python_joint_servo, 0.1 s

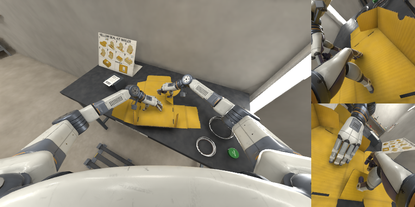R joints 52 24 -59 62 97 -54 -62, 627 -61 51, 5 21 -98, 24 95 21, 29, tips 16 17 107, 16 77 108, 6 44 75, -10 40 66, -22 39 60. L joints 49 25 -67 76 86 -57 -57, 531 22 12, 2 -6 -100, 1 100 -6, 96, tips 15 19 118, 21 -106 124, 4 -107 124, -12 -106 122, -28 -103 103. Torso joints 805. Base. Head 0 54. Camera 117 0 647, 60 0 -80, 0 -100 0
right.servo_j([0.913, 0.421, -1.034, 1.078, 1.686, -0.945, -1.083])
right.gripper.move(0.029)
right.move_thumb(0.016, 0.017, 0.107)
right.move_index(0.016, 0.077, 0.108)
right.move_middle(0.006, 0.044, 0.075)
right.move_ring(-0.010, 0.040, 0.066)
right.move_little(-0.022, 0.039, 0.060)
left.servo_j([0.848, 0.439, -1.161, 1.332, 1.505, -0.996, -0.999])
left.gripper.move(0.096)
left.move_thumb(0.015, 0.019, 0.118)
left.move_index(0.021, -0.106, 0.124)
left.move_middle(0.004, -0.107, 0.124)
left.move_ring(-0.012, -0.106, 0.122)
left.move_little(-0.028, -0.103, 0.103)
torso.move(0.805)
base.move(0.000, 0.000, 0.000)
head.move(0.001, 0.938)

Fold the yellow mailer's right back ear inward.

right.servo_j([0.916, 0.394, -1.033, 1.036, 1.686, -0.943, -1.101])
right.gripper.move(0.028)
right.move_thumb(0.016, 0.016, 0.107)
right.move_index(0.016, 0.076, 0.107)
right.move_middle(0.006, 0.043, 0.075)
right.move_little(-0.021, 0.040, 0.059)
left.servo_j([0.843, 0.416, -1.179, 1.269, 1.501, -1.009, -1.031])
left.gripper.move(0.095)
left.move_thumb(0.011, 0.015, 0.120)
left.move_index(0.022, -0.106, 0.125)
left.move_middle(0.004, -0.097, 0.127)
left.move_little(-0.028, -0.105, 0.102)
torso.move(0.803)
base.move(0.000, 0.000, 0.001)
head.move(0.003, 0.937)
